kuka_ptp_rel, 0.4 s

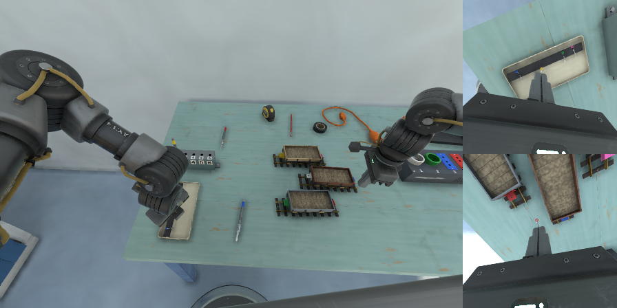R joints 97 68 -113 111 -73 -3 -118, 422 -468 933, 0 0 -100, 94 -34 0, 1. L joints 96 5 -130 124 -66 -27 72, 417 146 883, 27 11 -96, 70 -71 12, 1. Torso joints 793. Base. Head -6 50. Camera 127 -9 1484, 64 -7 -76, -11 -99 0

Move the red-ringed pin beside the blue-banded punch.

R: PTP_REL {A1 0.95, A2 -9.81, A3 -1.30, A4 6.85, A5 1.45, A6 -0.91, A7 26.80}
R: GRIP(0.9)
L: PTP_REL {A1 -2.14, A2 7.57, A3 3.04, A4 3.13, A5 2.53, A6 -8.97, A7 -19.73}
L: GRIP(0.0)
SET_torso({t1 2.8})
